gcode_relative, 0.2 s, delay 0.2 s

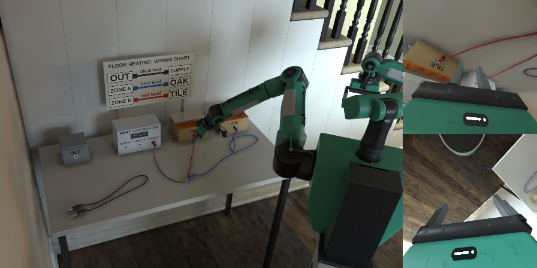R 502 6 393, 0 0 -100, 0 100 0, 110. L 417 697 104, 13 48 -86, -96 27 0, 32. Base. Camera -1143 284 1226, 80 20 -56, 28 -96 6

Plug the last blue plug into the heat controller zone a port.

T2 G91 G1 X-32.7 Y-7.1 Z3.5 A0.0 B-0.3 C11.2 S32.5
